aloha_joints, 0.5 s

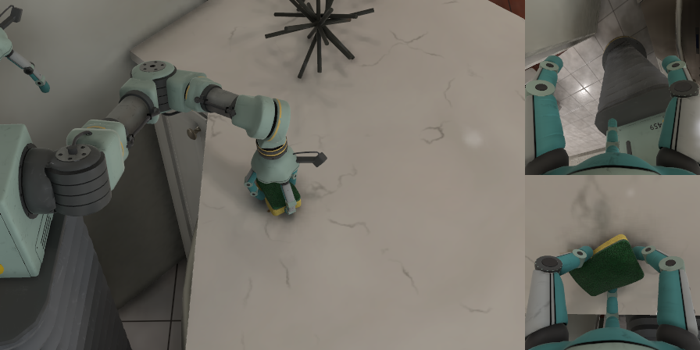R joints 71 7 90 122 64 126 -138, 250 -536 19, 4 -4 -100, -83 55 -5, 62, tips 0 -40 147, 33 19 147, -34 19 147. L joints 121 12 -84 114 -92 108 -21, 314 -15 287, 0 0 -100, 0 -100 0, 142, tips 0 82 147, 71 -41 147, -71 -41 147. Torso joints 415. Camera -884 -633 1424, 64 7 -76, 3 -100 -7
[2.113, 0.206, -1.460, 1.995, -1.598, 1.876, -0.359, 1.00, 0.000, 0.082, 0.147, 0.071, -0.041, 0.147, -0.071, -0.041, 0.147, 1.244, 0.122, 1.578, 2.131, 1.115, 2.201, -2.406, 0.44, 0.000, -0.040, 0.147, 0.033, 0.019, 0.147, -0.034, 0.019, 0.147, 0.415]

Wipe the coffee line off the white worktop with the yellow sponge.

[2.113, 0.207, -1.460, 1.995, -1.598, 1.877, -0.360, 1.00, 0.000, 0.082, 0.147, 0.071, -0.041, 0.147, -0.071, -0.041, 0.147, 1.280, 0.268, 1.695, 2.269, 1.126, 2.141, -2.684, 0.34, 0.000, -0.036, 0.146, 0.030, 0.017, 0.146, -0.030, 0.017, 0.146, 0.415]
